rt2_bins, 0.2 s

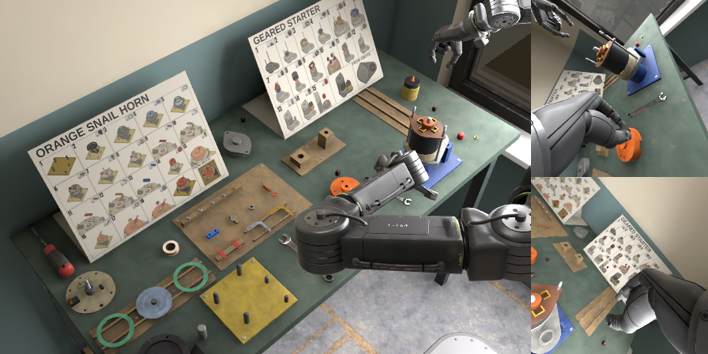R 532 -238 272, 0 0 -100, 97 26 0, 15, tips 13 20 104, 13 58 106, 5 36 62, -8 34 56, -18 33 50. L 431 53 114, 26 12 -96, -53 84 -4, 1, tips 14 -29 105, 13 -48 105, 6 -37 55, -8 -35 49, -18 -35 44. Base. Camera -83 862 1164, 51 -43 -74, -66 -76 -1

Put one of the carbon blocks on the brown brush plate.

0 128 128 128 128 128 128 207 128 128 128 128 128 128 128 128 128 128 128 128 128 128 128 127 128 128 144 104 125 255 129 127 128 128 129 128 128 128 128 128 128 128 128 129 129 128 128 128
